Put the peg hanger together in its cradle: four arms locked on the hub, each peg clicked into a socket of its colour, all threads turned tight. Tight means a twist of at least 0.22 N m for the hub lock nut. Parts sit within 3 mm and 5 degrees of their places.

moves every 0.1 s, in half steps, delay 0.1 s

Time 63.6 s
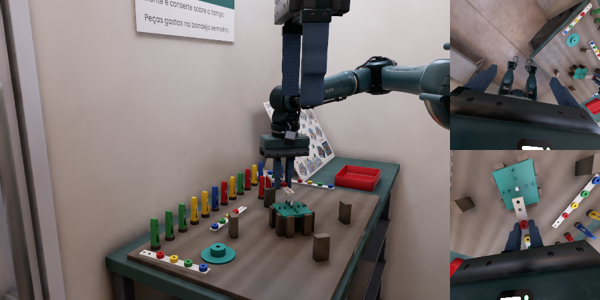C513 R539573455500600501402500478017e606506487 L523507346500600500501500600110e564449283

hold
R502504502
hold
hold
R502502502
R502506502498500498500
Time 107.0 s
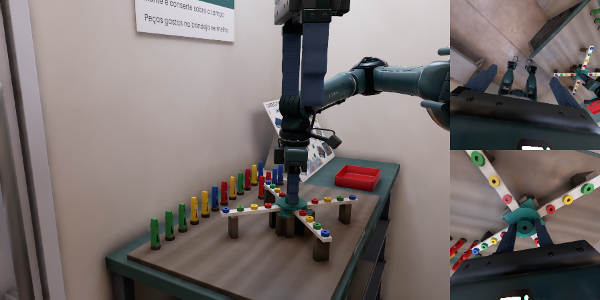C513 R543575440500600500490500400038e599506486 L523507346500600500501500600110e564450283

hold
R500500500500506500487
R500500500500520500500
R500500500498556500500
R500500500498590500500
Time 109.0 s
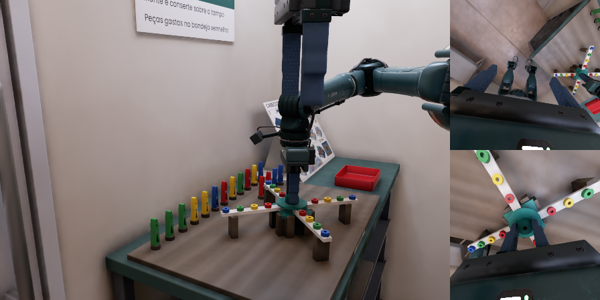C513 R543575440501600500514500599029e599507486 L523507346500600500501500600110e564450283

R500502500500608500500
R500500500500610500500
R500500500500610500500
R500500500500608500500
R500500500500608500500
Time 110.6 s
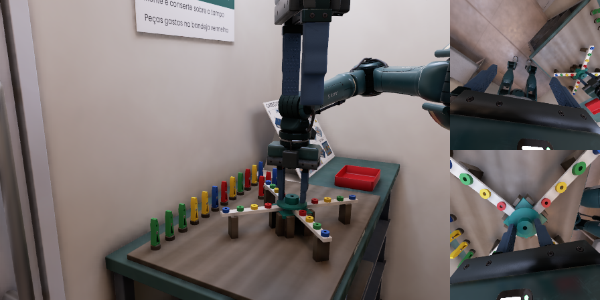C513 R543575440501600500592499461039e599507486 L523507346500600500501500600110e564450283

R500500500500430500500
R500500500502400500500
R500500500502390500500
R500500498500390500500
R500500500500390500500e498494500 Le500502500
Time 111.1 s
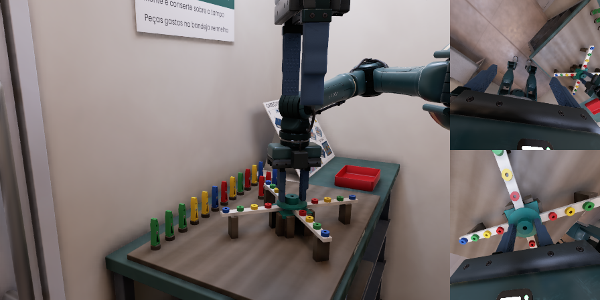C513 R543575440500600501597500526039e599508486 L523507346500600500501500600110e564450283

R500500500500390500500
R500500500502390500500
R500500500502388498500
R500500500500388498500
R500500500500390500500
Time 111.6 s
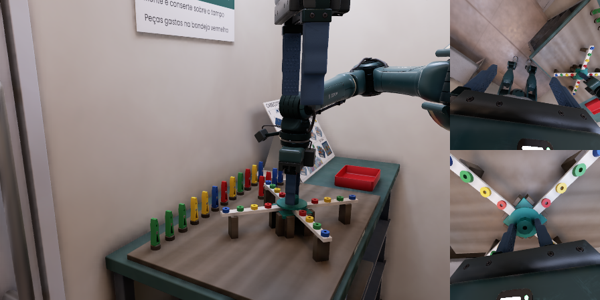C513 R543575440500600501526499596039e599507486 L523507346500600500501500600110e564450283

R500500500500390500500
R500500500500390500500e498494500 Le502500500
R500500500500390500500
R500500500502390500500
R500500500502390498500
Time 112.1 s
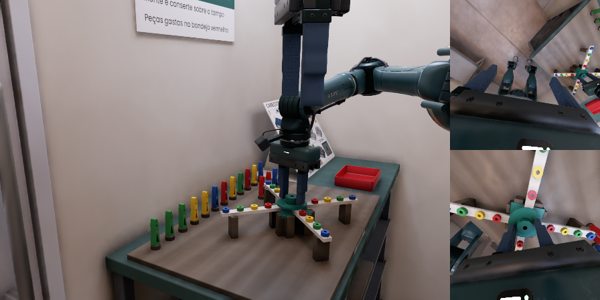C513 R543575440500600500430500571039e599507486 L523507346500600500501500600110e564450283

R500500500500388498500
R500500500500388500500
R500500502500390500500
R500500500500390500500e498496498
R500500500500390498500
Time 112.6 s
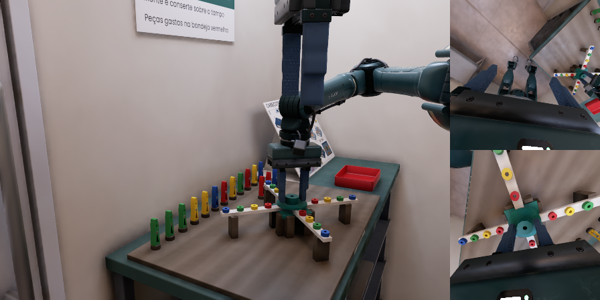C513 R543575440500600500403500475039e599507486 L523507346500600500501500600110e564450283

R500500500502390500500
R500502500502390500500
R500500500500390500500
R500500500500414498500
R500500500500458498500
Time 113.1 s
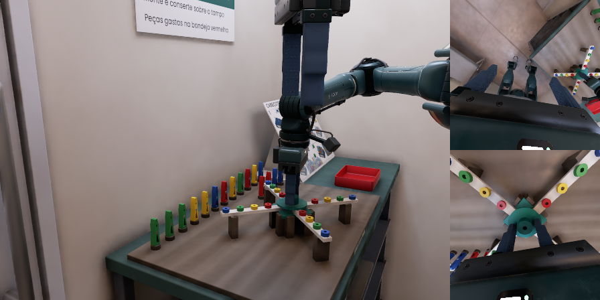C513 R543575440500600500473500404039e599507486 L523507346500600500501500600110e564449283

hold
hold
R500500500500508500486
R500500500500520502500
R500500500500554502500e500494500 Le500502500
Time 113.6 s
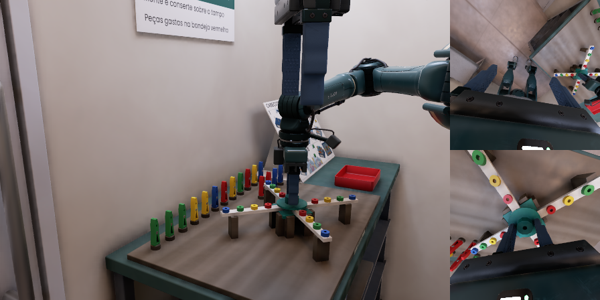C513 R543575440501600500489500401034e599507486 L523507346500600500501500600110e564449283

R500500500500590500500
R500500500500608500500
R500500500500610500493
R500500500498610502504
R500500500498610502500
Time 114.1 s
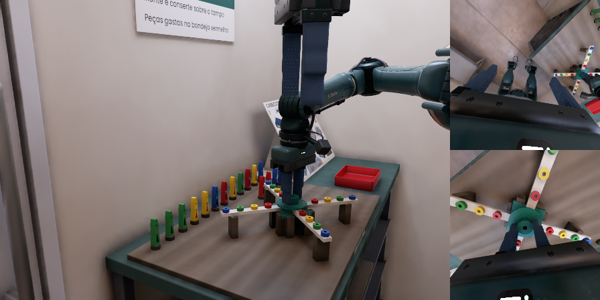C513 R543575440501600501422501438031e599507486 L523507346500600500501500600110e564450283

R500500500500610502500
R500500500500610500500e498494500 Le500502500
R500500500498610500500
R500500500500608502500
R500500500500608502500
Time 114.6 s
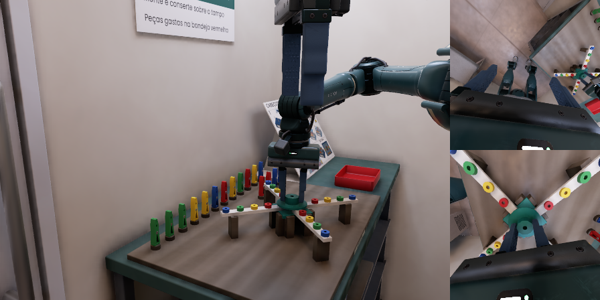C513 R543575440501600500407501536031e599507486 L523507346500600500501500600110e564450283

R500500500500610502500
R500500500500612502500
R500500500500610500500
R500502500500610500500e500496498
R500500500500610502500
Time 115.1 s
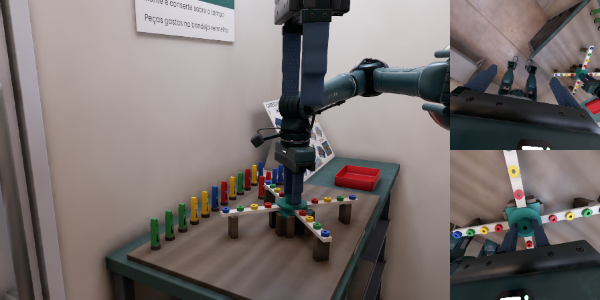C513 R543575440501600500483500599031e599508486 L523507346500600500501500600110e564450283

R500500500500608502500
R500500500500610500500
R500500500500610500500
R500500500500610500500
R500500500500608500500e498494500 Le500502500
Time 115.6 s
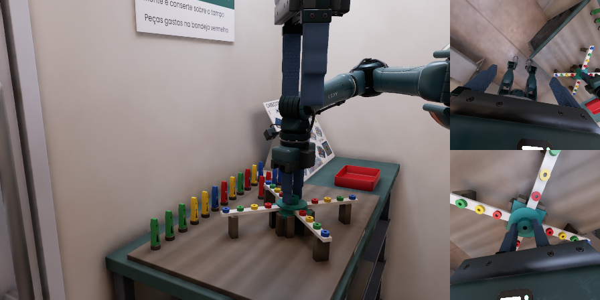C513 R543575440500600500576499564031e599508486 L523507346500600500501500600110e564449283

R500500500500610500500
R500500500500610500500
R500500500500602502500
R500500500500564502500
R500500500500522500500
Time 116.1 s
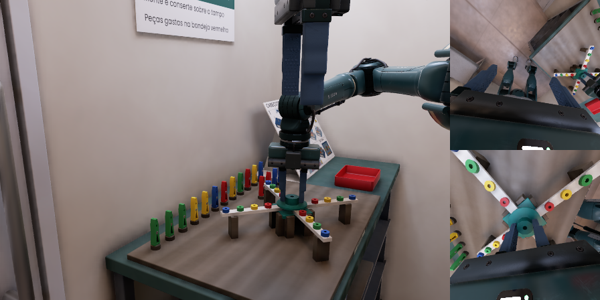C513 R543575440500600500595500469031e599507486 L523507346500600500501500600110e564450283

hold
hold
R500500500500500500510
R500500500500500500508
hold
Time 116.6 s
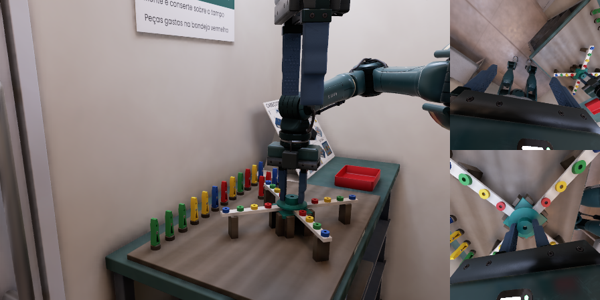C513 R543575440501600500592500460034e599507486 L523507346500600500501500600110e564450283

hold
R500500500500474500500
R500500500500430500500
R500500500500400500500
R500500500500392500500
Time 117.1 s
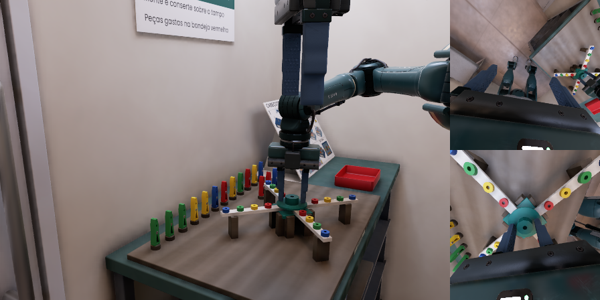C513 R543575440500600500599500483039e599507486 L523507346500600500501500600110e564450283

R500500500502390500500e500494500 Le500502500
R500500500502390500500
R500498500500390500500
R500500500500390498500
R500500502502388498500
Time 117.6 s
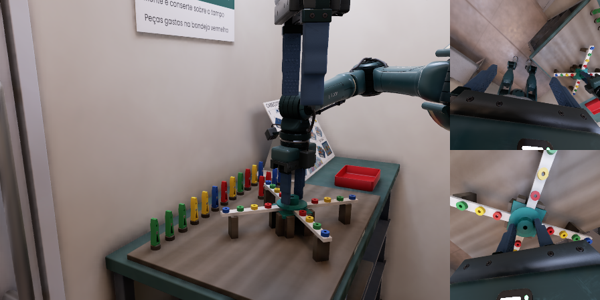C513 R543575440500600500565500576039e599507486 L523507346500600500501500600110e564450283

R500500500500388500500
R500500500500390500500e502494500 Le502500500
R500500500500390500500
R500500500500390500500
R500502500500390500500
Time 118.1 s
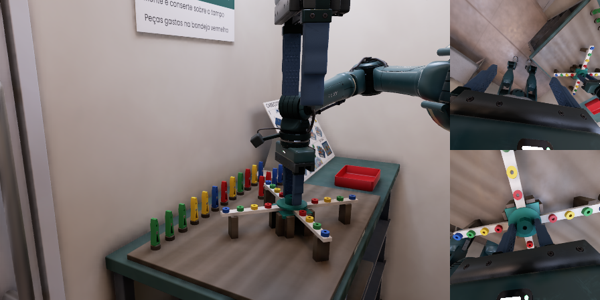C513 R543575440500600500466500594039e599507486 L523507346500600500501500600110e564450283

R500500500502390500500
R500500500502390500500
R500500500500390498500
R500500500500390498500e498496498
R500500500500388500500
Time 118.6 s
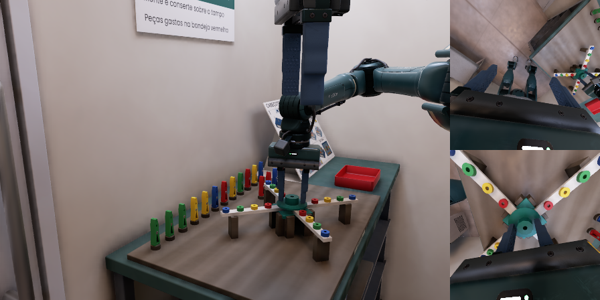C513 R543575440500600500402500518039e599507486 L523507346500600500501500600110e564450283

R500500500500388500500
R500500500502390500500
R500500500502390500500
R500500500500390498500
R500500500500390498500e498494500 Le500502500
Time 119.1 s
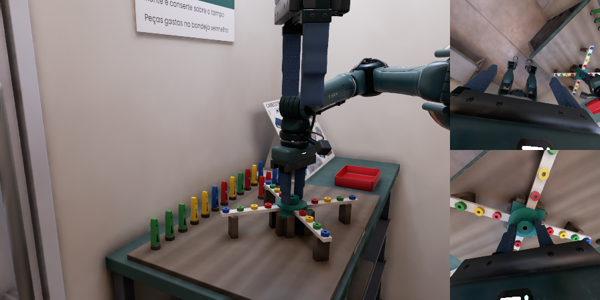C513 R543575440500600500436500423039e599507486 L523507346500600500501500600110e564450283

R500500500500414500500
R500498500500458500500
hold
hold
R498500500500508500487
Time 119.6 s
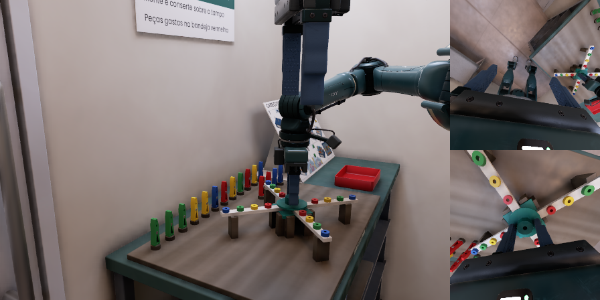C513 R543575440501600500491500400039e599507486 L523507346500600500501500600110e564450283

R500500500500520500500
R500500500500554500500
R500500500500588500500
R500500500500602500500
R500502500500606502493
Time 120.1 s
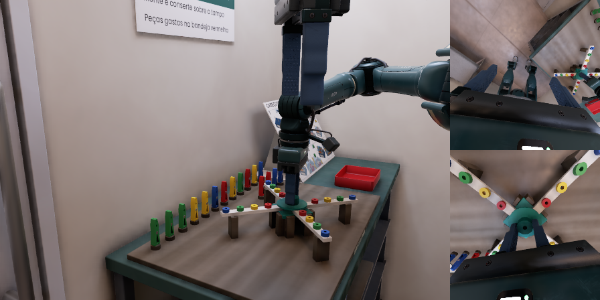C513 R543575440501600500453500412031e599507486 L523507346500600500501500600110e564450283

R500502500500606502504
R500502500500606500500e500496498
R500502500500608500500
R500500500500606502500
R500500500500606502500
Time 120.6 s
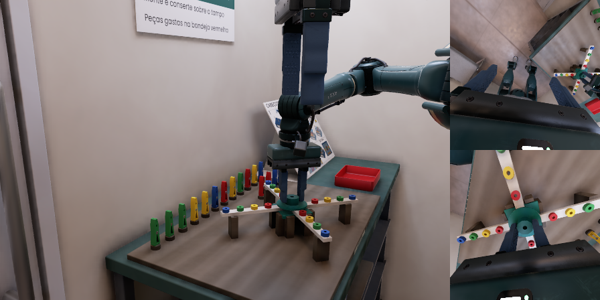C513 R543575440501600501400501492030e599507486 L523507346500600500501500600110e564449283

R500502500500606502500
R500502500500606502500
R500502500500606502500e500494500 Le500502500
R500502500500606502500
R500500500500606502500
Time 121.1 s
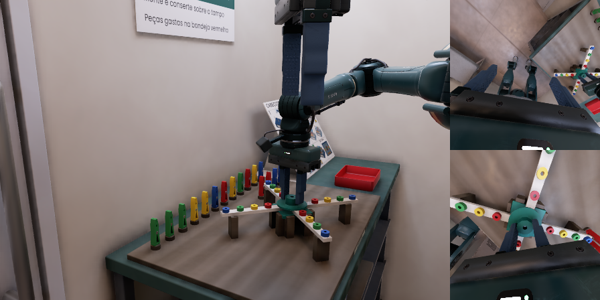C513 R543575440501600500440500580030e599507486 L523507346500600500501500600110e564450283

R500502500500606500500
R500502500500608500500
R500500500500608502500
R500500500500606502500
R500502500498606500500
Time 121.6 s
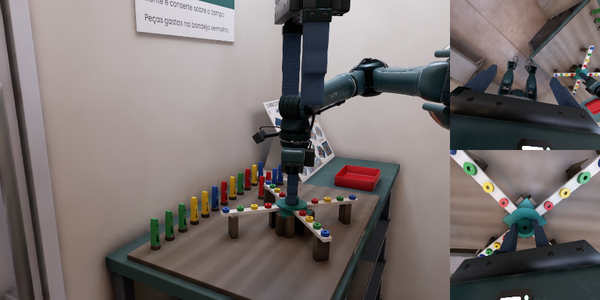C513 R543575440500600500535499594030e599507486 L523507346500600500501500600110e564450283

R500502500498602500500e498494500 Le500502500
R500502500500588500500
R500500500500570502500
R500500500500556502500
R500500500500548500500
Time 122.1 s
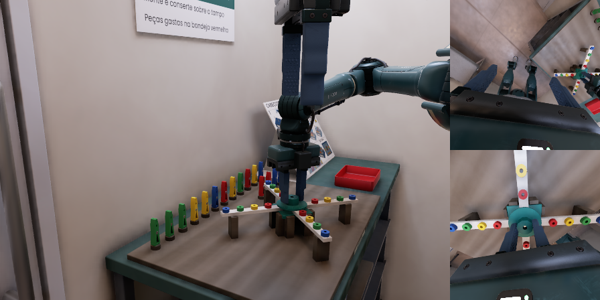C513 R543575440501600500594499534030e599507486 L523507346500600500501500600110e564450283

R500500500500544500500
R500500500500538502500
R500500500500522502500
R500500500500510500500
hold
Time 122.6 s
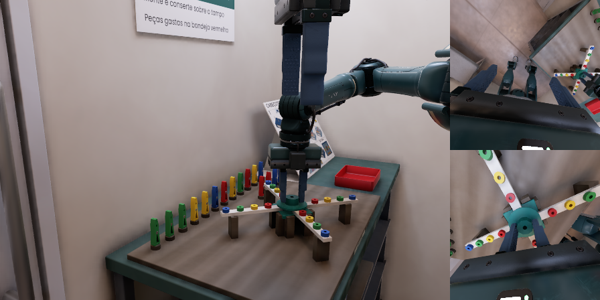C513 R543575440500600500600500500031e599507486 L523507346500600500501500600110e564450283

hold
R500500500500502500511
hold
hold
hold
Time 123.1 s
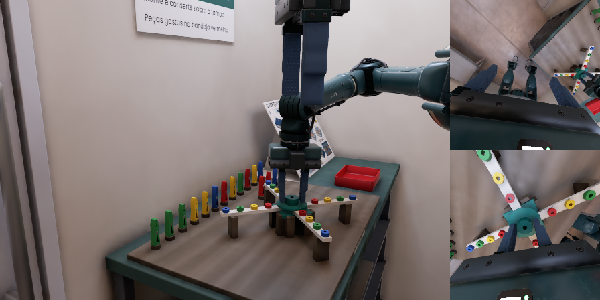C513 R543575440500600500600500499040e599507486 L523507346500600500501500600110e564450283

R500498502
R500484504
R501468512500502500486
R500466548500510500500
R500476589500520500500
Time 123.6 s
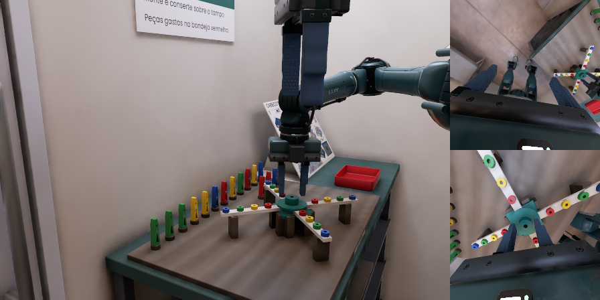C513 R543571443500600500600500497033e601507487 L523507346500600500501500600110e564450283

R501492613500524500500
R500504621500526500500
R500510623500526500500
R500512623500526500500
R500510623500528500500
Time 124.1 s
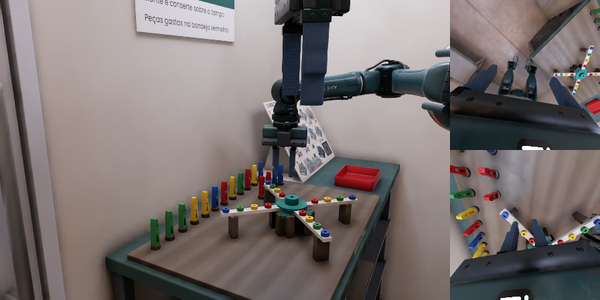C513 R543570474501600500596499473028e614509488 L523507346500600501501499600110e564450283

R500510623500528500500
R500510621502526500500
R499510611502522500500
R499506580500516500500
R498504550502512500500
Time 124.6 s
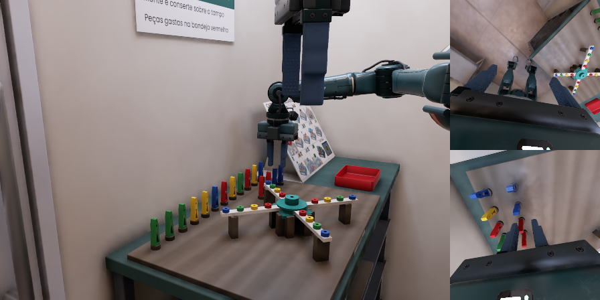C513 R543573506501600499587499451028e615509488 L523507346500600500501500600110e564450283

R497502524502506500500
hold
hold
hold
hold
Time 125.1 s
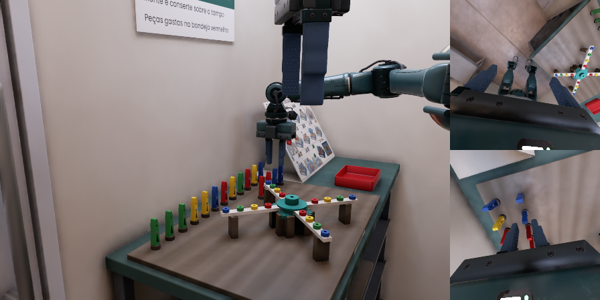C513 R543573510501600499585499448028e613509488 L523507346500600500501500600110e564450283

hold
hold
R498502498
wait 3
R502514500
R502528500500502500500
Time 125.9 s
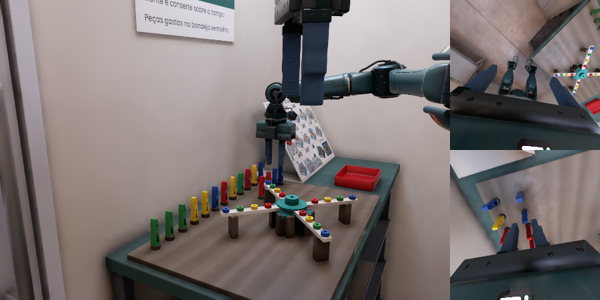C513 R543573510501600499585499448028e613509488 L523507346500600500501500600110e564450283

R502540500
R500546500
R500536500
R500522500
R502510500
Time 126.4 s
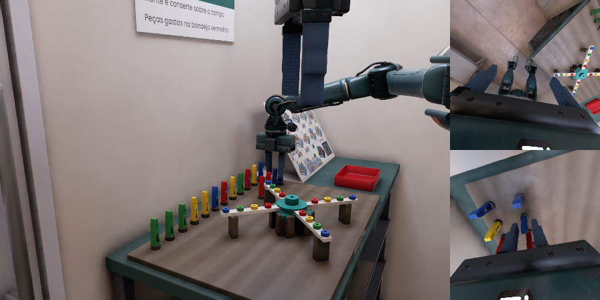C513 R543583510501600499585499447028e611509488 L523507346500600500501500600110e564450283

hold
R500500500
R498500500500500500472
hold
R500500500
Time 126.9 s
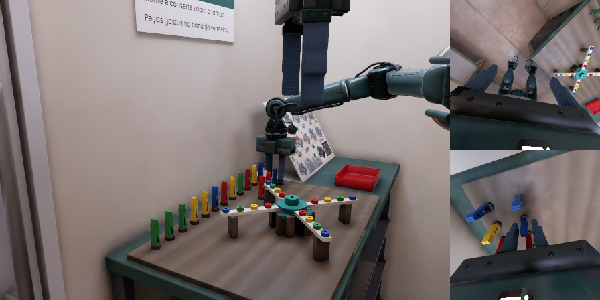C513 R543584510501600499585499447024e611510488 L523507346500600500501500600110e564450283

hold
hold
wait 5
R502498502
hold
hold
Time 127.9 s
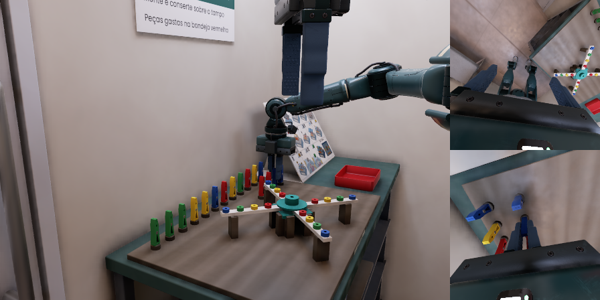C513 R543584510500600499585499447011e611510488 L523507346500600500501500600110e564450283

hold
R502482500
R500462496
R503442474500494500500
R504432446500488500500
R506446416500482500500
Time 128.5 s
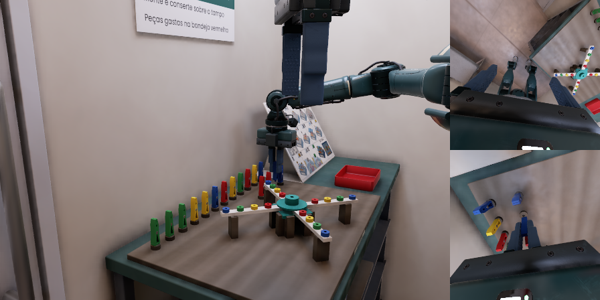C513 R544577508501600499586499449011e613509488 L523507346500600500501500600110e564450283

R506468394500478500500
R507480384500476498500
R509482384498476498500
R509482384498476500500
R510484382498476500500
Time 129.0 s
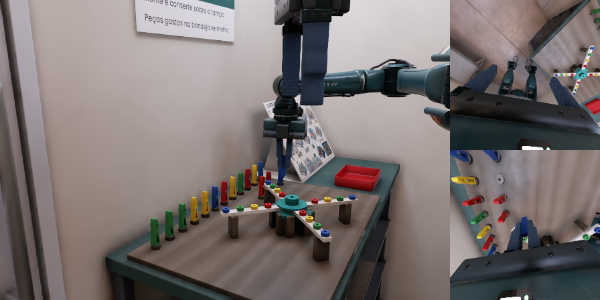C513 R545567480501600501594500467011e619508488 L523507346500600500501500600110e564450283

R510484382498476500500
R508484382498476500500
R508484382498476498500
R508482382498476498500
R510482382498476500500e427486490 Le500500500
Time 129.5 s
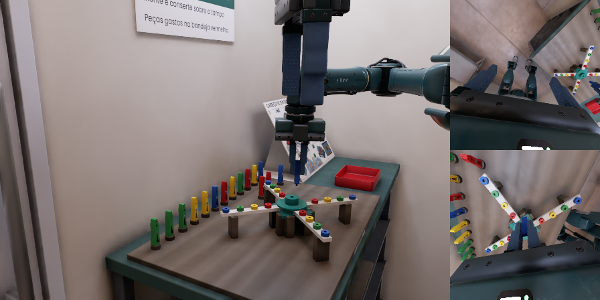C513 R548562449501600501599500489011e610508488 L523507346500600500501500600110e564450283

R509482384498476500500
R509482386498476500500
R509484386498476500500
R507492390500478500500
R507504400500480500500
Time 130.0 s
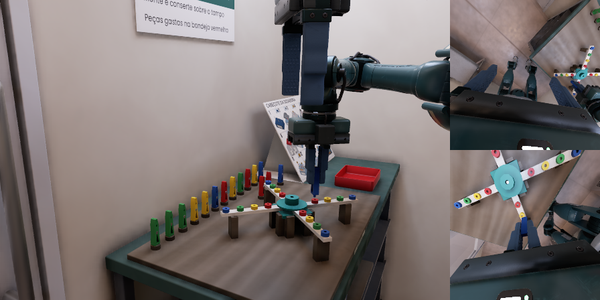C513 R550557417501600500599499512011e586504482 L523507346500600500501500600110e564450283

R505526436498486498500e440500465
R503540474e476506483
R500536496e494512495
R500522500
R498510500
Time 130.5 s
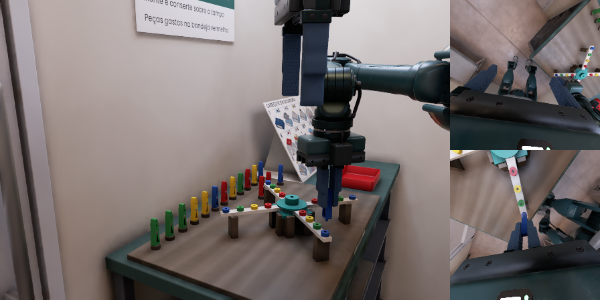C513 R551563403501600500597499522011e571504474 L523507346500600500501500600110e564450283

hold
hold
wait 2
R500506500
R500514500
R500514500
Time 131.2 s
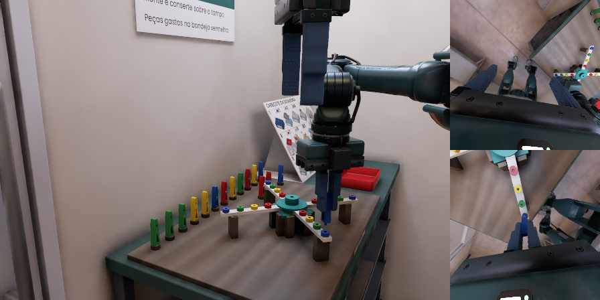C513 R551565403501600500597499522011e571505474 L523507346500600500501500600110e564450283

R500510500
R500508500
R500506500
R500508500
R500510500
